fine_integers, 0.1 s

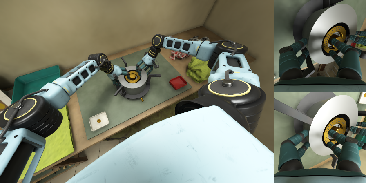R 481 -329 141, 6 46 -89, 10 88 46, 49, tips 19 -37 131, 19 28 130, -19 28 131, -19 -38 131. L 499 -191 142, -5 -45 -89, -10 -88 46, 57, tips 19 34 131, 19 -39 131, -19 -40 131, -19 34 131. Base. Head -34 59. Camera 109 -40 664, 43 -29 -86, -56 -83 0
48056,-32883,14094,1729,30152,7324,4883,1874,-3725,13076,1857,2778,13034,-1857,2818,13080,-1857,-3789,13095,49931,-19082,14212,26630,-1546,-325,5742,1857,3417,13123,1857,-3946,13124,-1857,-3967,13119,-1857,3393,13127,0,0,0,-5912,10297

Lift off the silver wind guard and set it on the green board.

48169,-32440,14252,1746,30138,7535,3021,1874,-3006,13002,1857,2400,12946,-1857,2489,13014,-1857,-2672,13006,49838,-19446,14353,26491,-1562,-336,4245,1857,3438,13124,1857,-2946,13073,-1857,-2916,13069,-1857,3420,13153,-5,-12,3,-5910,10292
